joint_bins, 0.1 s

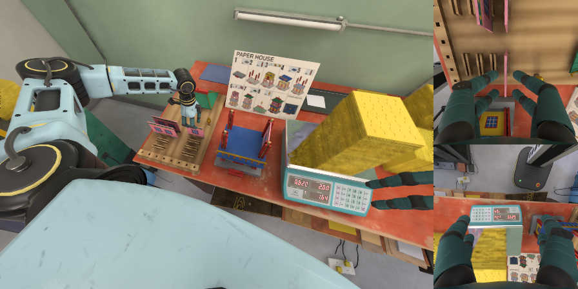R joints 153 82 -122 135 -63 105 133, 302 -281 1196, 0 0 -100, -21 98 0, 112, tips 19 -66 131, 19 66 131, -19 66 131, -19 -66 131. L joints 84 64 -105 103 -97 71 48, 453 309 933, 0 0 -100, 99 15 0, 23, tips 19 19 131, 19 -20 131, -19 -19 131, -19 19 131. Torso joints 787. Base. Head 25 60. Camera 113 28 1471, 45 21 -87, 43 -91 0

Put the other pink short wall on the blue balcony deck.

128 128 128 128 128 128 128 255 128 128 128 128 128 128 128 128 128 128 128 128 125 127 127 126 127 125 128 38 128 124 128 128 133 128 128 131 128 128 124 128 128 128 128 128 128 128
